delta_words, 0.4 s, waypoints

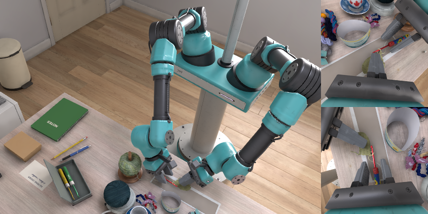R 78 982 584, 43 85 -31, -59 0 -81, 31. L 149 986 564, -77 58 -25, -30 1 95, 0. Camera 1012, 4 72 69, 100 -6 0

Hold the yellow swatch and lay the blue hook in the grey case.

R down 4 near 1 L left 1 down 6 tipaway 0
